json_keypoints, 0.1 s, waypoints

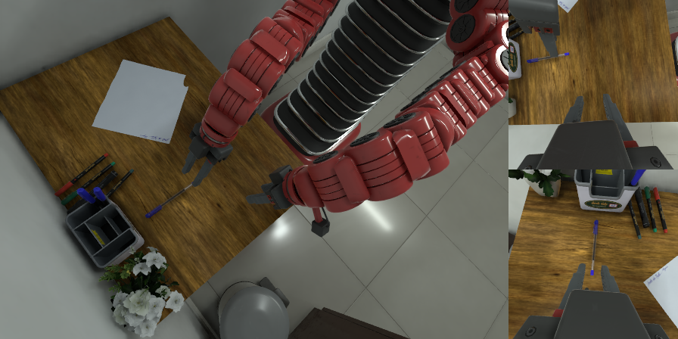R 785 50 816, 47 1 -88, 1 -100 0, 28. L 699 182 842, 16 -33 -93, -98 1 -17, 35. Camera 870 235 1400, -33 -17 -93, -75 64 15
{"right": {"points": [728.7, 49.0, 921.6, 785.3, 73.8, 815.9, 785.6, 25.7, 815.7]}, "left": {"points": [679.8, 222.5, 953.0, 671.8, 182.8, 836.7, 726.3, 182.2, 846.3]}}

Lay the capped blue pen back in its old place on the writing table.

{"right": {"points": [719.1, 49.0, 952.8, 774.6, 74.1, 846.5, 775.4, 25.1, 846.7]}, "left": {"points": [679.7, 223.1, 952.6, 671.2, 183.4, 836.3, 725.7, 182.7, 845.7]}}
